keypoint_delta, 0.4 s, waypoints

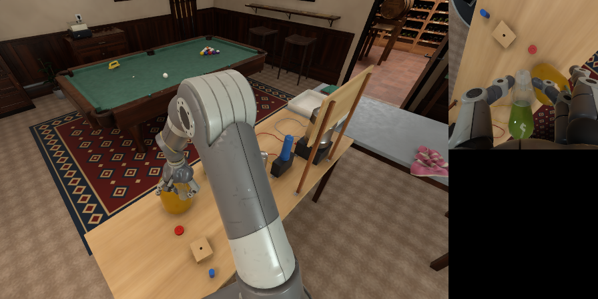R -171 717 529, 0 100 0, -95 -1 30, 33, tips 0 -30 175, 30 98 175, 0 26 177, -30 95 177. Base. Camera 1027, 0 67 74, 100 0 0

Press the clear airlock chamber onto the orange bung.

R446441594487499505515499496t500525491i500500500m500463484r500500500 B500500500
